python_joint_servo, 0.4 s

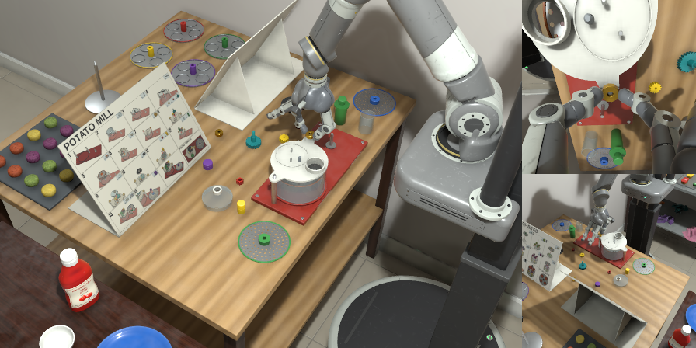R joints -20 31 -27 127 22 32 -34, 476 -26 142, 0 0 -100, 100 -9 0, 20, tips 0 -21 175, 30 124 158, 0 23 179, -30 120 161. Torso joints 893. Camera -149 1188 1373, 38 -58 -72, -84 -55 0
arm.servo_j([-0.357, 0.546, -0.469, 2.221, 0.391, 0.561, -0.589])
arm.gripper.move(0.020)
arm.move_thumb(0.000, -0.021, 0.175)
arm.move_index(0.030, 0.124, 0.158)
arm.move_middle(0.000, 0.023, 0.179)
arm.move_ring(-0.030, 0.120, 0.161)
torso.move(0.893)

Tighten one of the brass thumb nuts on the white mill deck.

arm.servo_j([-0.556, 0.619, -0.699, 2.217, 0.608, 0.658, 0.071])
arm.gripper.move(0.005)
arm.move_thumb(0.000, -0.011, 0.172)
arm.move_index(0.030, 0.126, 0.155)
arm.move_middle(0.000, 0.016, 0.178)
arm.move_ring(-0.030, 0.124, 0.157)
